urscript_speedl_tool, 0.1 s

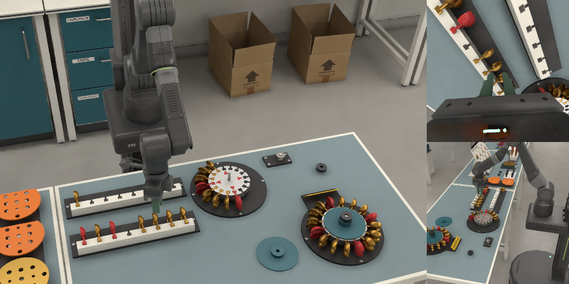R -121 1231 1145, 1 100 0, 14 0 99, 21. Base. Camera 1313, 2 65 76, 100 -3 0

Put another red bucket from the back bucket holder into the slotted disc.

speedl(in_tool([0.202, -0.171, 0.000, -0.01, 0.04, 2.08]), a=5)
rq_move(207)
set_base([0.000, 0.000, 0.00])
